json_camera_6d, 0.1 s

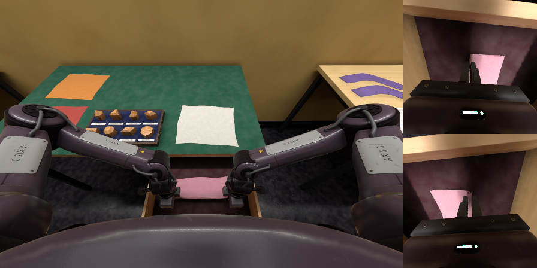R 130 281 638, 0 58 82, 1 82 -58, 8. L -129 283 637, 0 58 82, 0 -82 58, 2. Base. Head 0 54. Camera 1389, 0 -58 -82
{"right": {"position": [0.130, 0.281, 0.638], "rotation": [1.000, -0.006, 0.002, 0.006, 0.817, -0.577], "gripper": 0.008}, "left": {"position": [-0.129, 0.283, 0.637], "rotation": [-1.000, 0.004, -0.003, -0.005, -0.816, 0.579], "gripper": 0.002}, "base": [0.000, 0.000, 0.000], "head": [0.001, 0.951]}

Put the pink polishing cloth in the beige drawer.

{"right": {"position": [0.130, 0.295, 0.638], "rotation": [1.000, -0.005, 0.002, 0.006, 0.817, -0.576], "gripper": 0.004}, "left": {"position": [-0.129, 0.297, 0.638], "rotation": [-1.000, 0.003, -0.002, -0.003, -0.815, 0.579], "gripper": 0.001}, "base": [0.000, 0.000, 0.000], "head": [-0.001, 0.950]}
